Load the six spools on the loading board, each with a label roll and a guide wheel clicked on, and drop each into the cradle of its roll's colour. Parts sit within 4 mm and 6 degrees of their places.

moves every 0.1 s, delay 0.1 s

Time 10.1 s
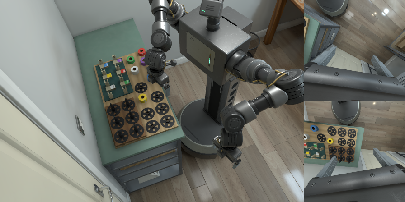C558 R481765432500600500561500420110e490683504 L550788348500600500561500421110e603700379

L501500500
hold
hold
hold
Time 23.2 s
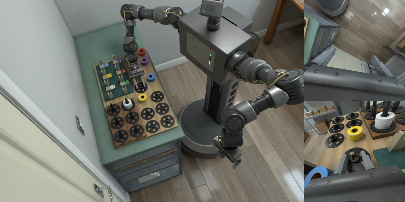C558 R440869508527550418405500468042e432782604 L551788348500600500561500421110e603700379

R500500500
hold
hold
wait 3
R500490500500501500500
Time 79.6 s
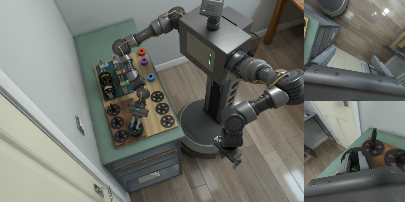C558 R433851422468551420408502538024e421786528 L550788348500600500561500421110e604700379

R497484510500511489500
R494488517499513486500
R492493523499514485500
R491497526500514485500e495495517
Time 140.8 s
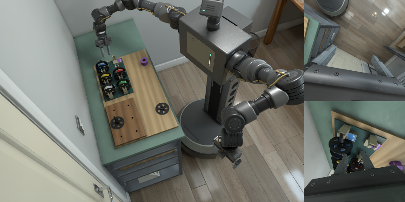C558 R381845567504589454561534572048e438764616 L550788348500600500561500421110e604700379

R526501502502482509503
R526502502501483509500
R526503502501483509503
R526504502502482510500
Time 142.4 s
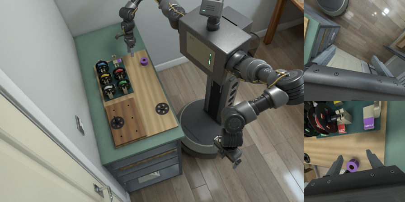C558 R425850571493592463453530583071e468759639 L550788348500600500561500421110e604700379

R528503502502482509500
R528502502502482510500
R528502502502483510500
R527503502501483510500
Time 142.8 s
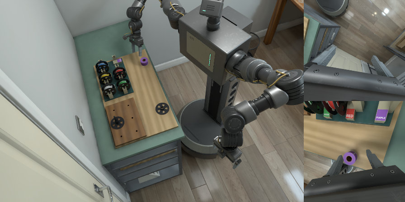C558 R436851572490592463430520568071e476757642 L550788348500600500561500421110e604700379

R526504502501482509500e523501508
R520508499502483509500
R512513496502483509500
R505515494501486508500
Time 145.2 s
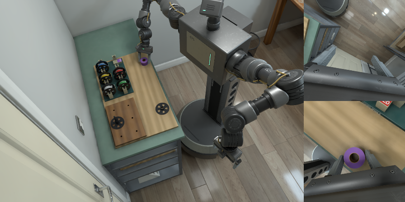C558 R444868565484591461407500537055e467763638 L550788348500600500561500421110e604700379

hold
hold
R500489499500499500496
R499478497
R495471485500498500500
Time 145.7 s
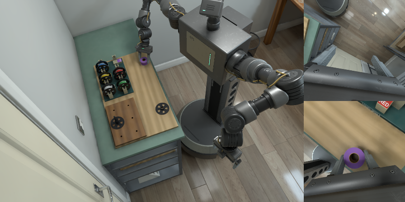C558 R444864565485591461407500537055e469762639 L550788348500600500561500421110e604700379

R491470470500497500500
R486473457500496500500
R483476452500496500500
R482480449500496499500
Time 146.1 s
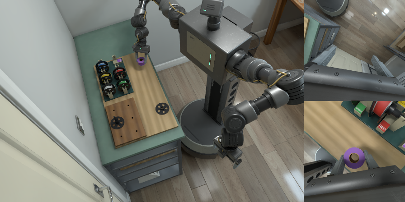C558 R440854552486591460406500533055e463762636 L551788348500600500561500421110e604700379

R482481449500496500500
R483484449500496500500
R483485448500496500500
R482487447500496500500e456498450
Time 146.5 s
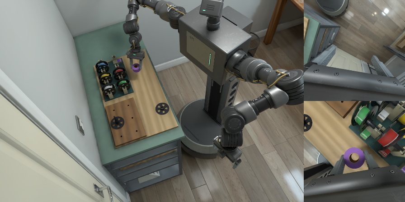C558 R432846529489591460404501527055e438765616 L551788349500600500561500421110e604700379

R482488447500496500500e461495448
R482489447500496500500e466494447
R483489448500496500500e471495449
R482488448500496501500e475494449
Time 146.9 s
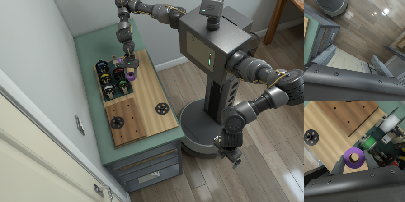C558 R424842507492591459402501521055e424763594 L550788348500600500561500421110e604700379

R482488448500496501500e480493449
R482488448499496500500e483492450
R482489447499496500500e486493449
R482490448500496500500e489494452
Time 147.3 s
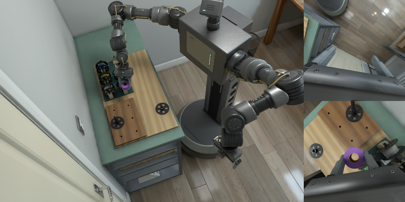C558 R417837486494591459401501515055e416760574 L550788348500600500561500421110e604700379

R482489448500496501500e492494451
R482491448500496501500e495494450
R482493447500496500500e498494448
R482496448500496500500
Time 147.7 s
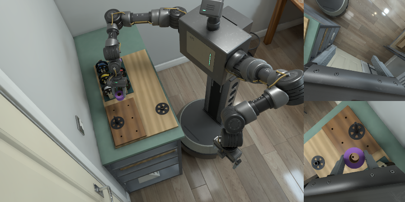C558 R411834466496591459401501510055e414758558 L550788348500600500561500421110e604700379

R482499448500496501500
R483502449499496501500
R484506454499497501500
R489512470
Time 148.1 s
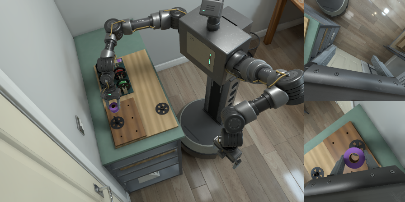C558 R404834445499591458400501504055e416757536 L550788348500600500561500421110e604700379

R495516487500499500500
R499513498
R499506501
hold
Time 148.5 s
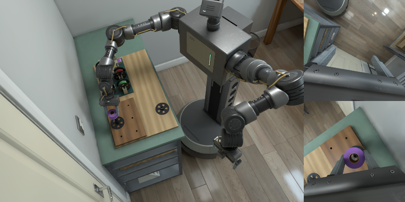C558 R402839439499591458400501503055e418760526 L550788348500600500561500421110e604701379

R500501500
hold
hold
hold
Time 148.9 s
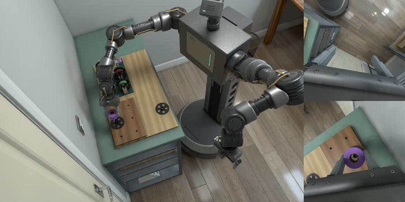C558 R402840439499591458400501503055e418761526 L551788348500600500561500421110e604701379

hold
hold
R501509500
R502520500
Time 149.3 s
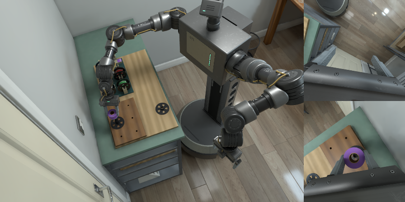C558 R402841439499591458400501503055e418762526 L551788348500600500561500421110e604701379

R502531500
R501535500
R500535501
R500530501
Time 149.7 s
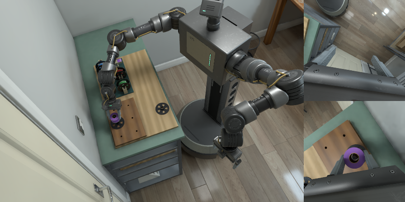C558 R402854439500591459400501503055e419770524 L550788348500600500561500421110e604701379

R500525501
R500521500
R500513500
R501507500500500500516
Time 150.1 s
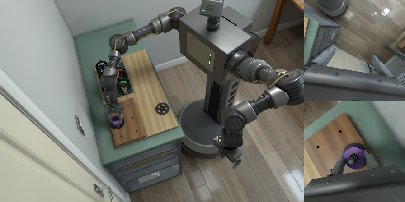C558 R402862439499591458400501503055e420775523 L550788348500600500561500421110e604701379

hold
hold
hold
hold
hold
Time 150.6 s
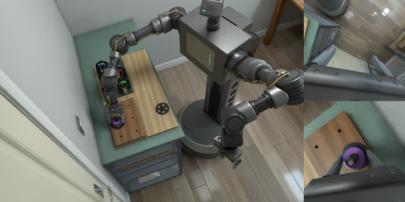C558 R403863439499591458400501503071e420776523 L551788348500600500561500421110e604701379

R500489503
R500477506
R502463509498499500500
R507456511495497499500
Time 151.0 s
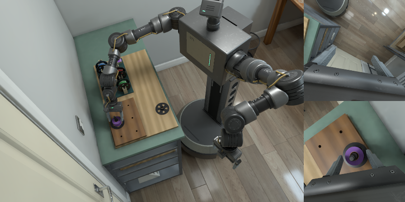C558 R402858441499591458400501503071e419773525 L550788348500600500561500421110e604701379

R519453511492495499500
R531457511489494498494
R544473512488493498500e494496543
R551489514487493498487e497508541
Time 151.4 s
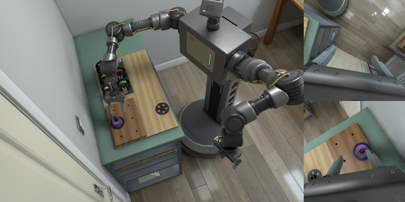C558 R411840445504585447400502496068e415766539 L550788348500600500561500421110e604701379

R555506514488493498500e500520536
R553517513488494498494e502527532
R553524513489494498500e505534525
R552524514490494498493e507536524
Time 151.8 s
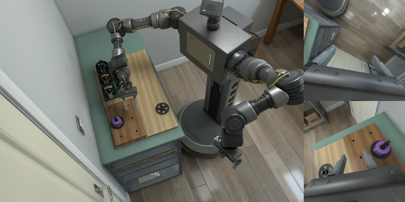C558 R433843451510575435401502487052e415771554 L551788348500600500561500421110e604700379

R552522514490494498500e509535522
R552522514489494498496e511536521
R553520514489494498500e513537520
R553517514489495498500e514536518
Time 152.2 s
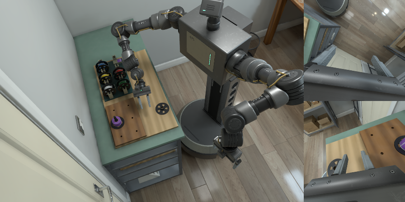C558 R457853457519563425403502477041e419789565 L551788348500600500561500421110e604700379

R553513514490495499500e516536517
R548511513490495499500e517533516
R532513509492495499500e515527512
R516517505494496499500e511519508
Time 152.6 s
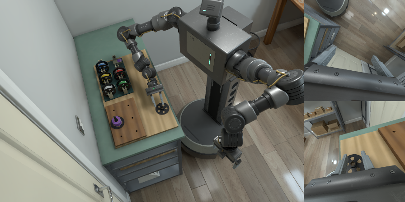C558 R474857462525553419404500471041e424800570 L550788348500600500561500421110e604700379

R504513501
hold
R500502500
hold
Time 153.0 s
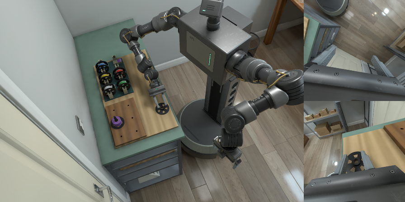C558 R476862463527550418405500469041e427805572 L550788348500600500561500421110e604700379

hold
hold
hold
R500507500
R500514500499500499500
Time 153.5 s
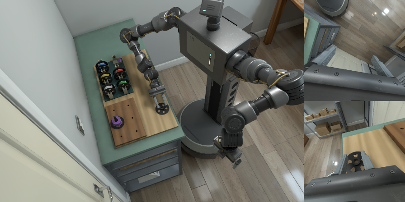C558 R476862463527550418405500469041e428806572 L550788348500600500561500421110e604700379

R500517500
R501515500
R501509500
hold
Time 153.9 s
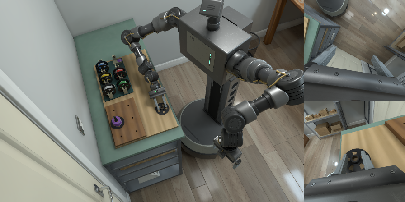C558 R477868463527549417405501469041e429809571 L550788348500600500561500421110e604700379

hold
R500499500500500501473
hold
R500500500500500500500
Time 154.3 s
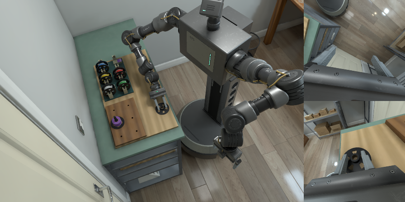C558 R477868463527549417405500469032e430809571 L551788348500600500561500421110e604700379

hold
hold
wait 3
R499490500500501500500
R496479499500504500500
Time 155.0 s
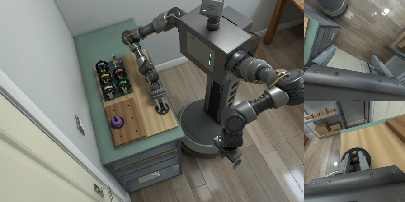C558 R477868463527549417405500469026e429809572 L551788348500600500561500421110e604700379

R481472494500509500500
R466474489500514500500
R453476485500516500500
R448479484500517500500e491485496
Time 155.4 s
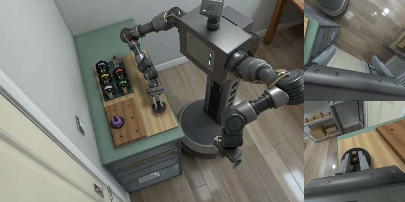C558 R467858460515550415402500483026e427804573 L551788348500600500561500421110e604700379

R445480483499517500500e491484493
R446481483499517500500
R446480483500517500500
R447481483500517500500
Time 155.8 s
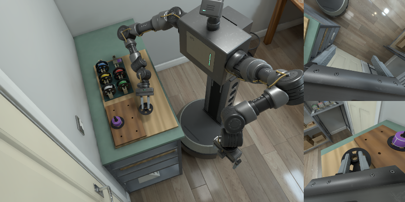C558 R445850453494549413400500507026e423798570 L550788348500600500561500421110e604700379

R447481483500517500500
R446481484500518500500
R446481484500518500500
R447481484500517501500e492486478
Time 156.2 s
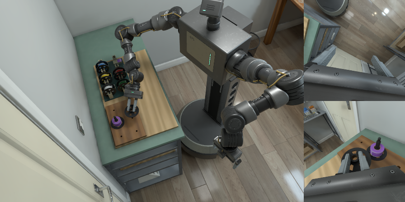C558 R423842446474549417405501531026e421794563 L550788348500600500561500421110e604700379

R449481485500516501500
R453484486500515500500
R469497491500510500500
R485510496500505500500
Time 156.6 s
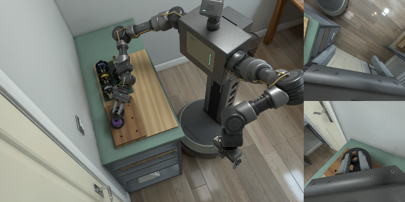C558 R405836440458549423412500548026e419790557 L550788348500600500561500421110e604700379

R496512499500502500500
R499506500
hold
hold
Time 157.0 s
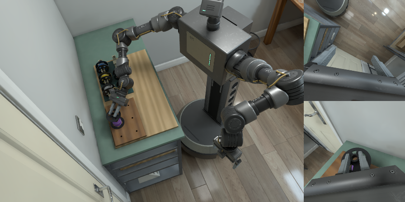C558 R401839439454549426415501553026e419792554 L550788348500600500561500421110e604700379

hold
R501507501501500500500
R501513501
R501517501501500501500
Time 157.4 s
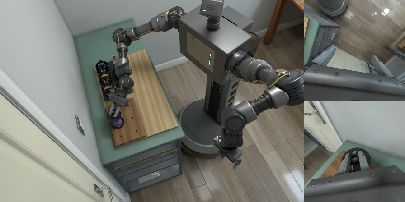C558 R401842439454550426415500553026e420793554 L551788348500600500561500421110e604700379

R500517500
R500519500
R500520500
R500522500
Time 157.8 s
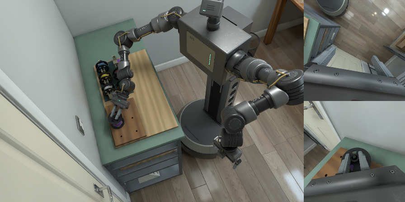C558 R401849439454550426415499553026e421797553 L551788348500600500561500421110e604700379

R500523500
R500521500501500499500
R500519500503500498500
R500521501504500497500
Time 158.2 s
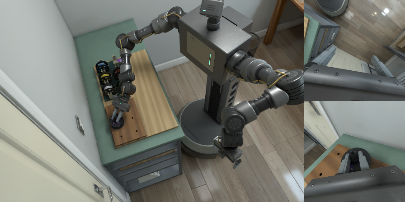C558 R401855438454550426415500553026e423801551 L551788349500600500561500421110e604700379

R500526501505500497500
R500527501
R501524501
R501516501504499498500
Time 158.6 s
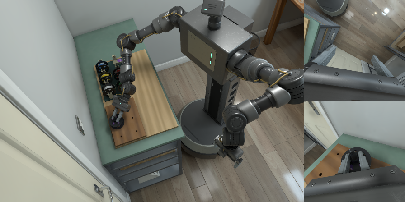C558 R401856438454549427415500553026e423801551 L552788349500600500561500421110e604700379

R501507502502499499500
R501500501501499500500
R501494501
R501492501e497492500
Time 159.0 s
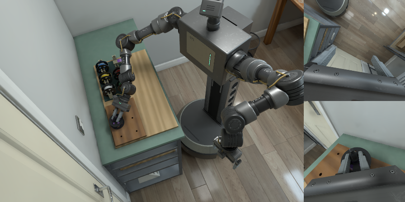C558 R401855439454550427415499553026e423801552 L550788348500600500561500421110e604700379

R500492501e497493500
Re499497500
R500499500
hold
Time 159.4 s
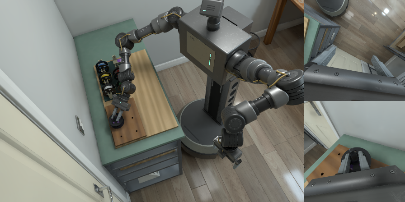C558 R401853439454550426415499552026e422799552 L551788348500600500561500421110e604700379

hold
hold
R500490501499501499500
R499480503499503497500
R498471510498507492500
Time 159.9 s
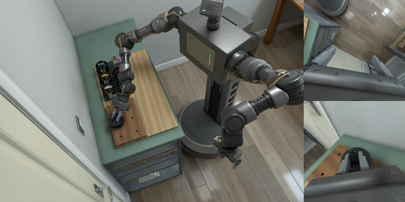C558 R401851439454550427415501553026e421797553 L550788348500600500561500421110e604700379

R497469518497511488500
R497470527496512486500
R496474532496513486500
R495477535496513485500
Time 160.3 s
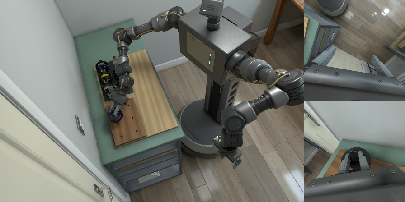C558 R400839447452555431425516565026e419791561 L550788348500600500561500421110e604700379

R495481536496513485500e497480524
R495484538496513485500e498480526
R496487539496513485500e500481526
R496491541496513485500
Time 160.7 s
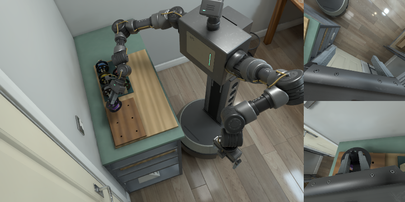C558 R398832462452561437444534575026e419783571 L550788348500600500561500421110e604700379

R495493542496513485500
R495496544496513485500
R496496544496513485500
R496497544496513485500
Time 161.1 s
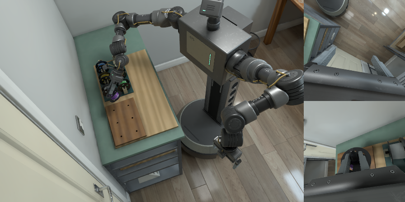C558 R396829479454567442467548581026e421778585 L550788348500600500561500421110e604700379

R496498543496512485500
R496498544496512485500
R497498544496512485500
R497497543496513485500
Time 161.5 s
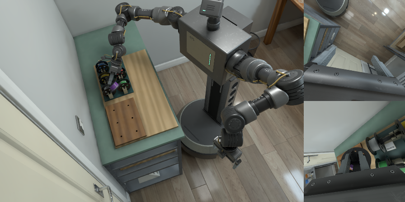C558 R394828495459573445489556582026e425774596 L550788348500600500561500421110e604700379

R497497544496513485500
R497498543497513486500
R497498544496512486500
R497497543496512485500
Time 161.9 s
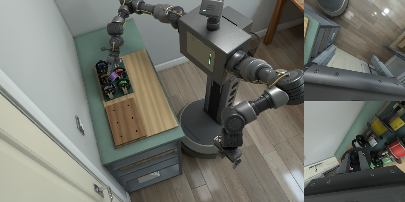C558 R393827515465578448520560577026e435768612 L550788348500600500561500421110e604700379

R497497544496513485500
R497497543496513485500
R498499543496513486500
R498501542496512486500
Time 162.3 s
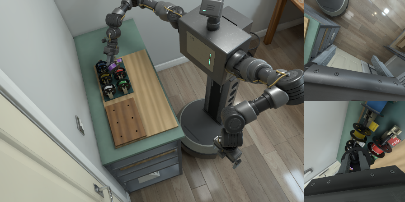C558 R391826533473582449546557568026e443763621 L550788348500600500561500421110e604700379

R498504541496512485500
R498507540496513485500
R498511539497513485500
R499515538497513486500
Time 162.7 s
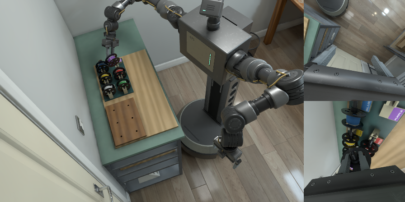C558 R391828549481584449568549555026e449759627 L550788348500600500561500421110e604700379

R499519537496513486500
R500523534496513485500
R500527529496512486500
R500533518497510489500
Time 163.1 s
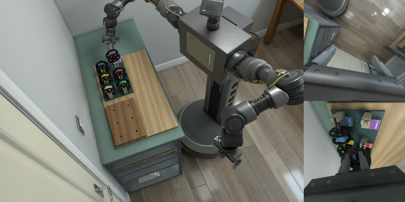C558 R390835562488584447583537541026e451759628 L551788348500600500561500421110e604700379

R500535507498507492500
R501531501
R501524500
R501514500
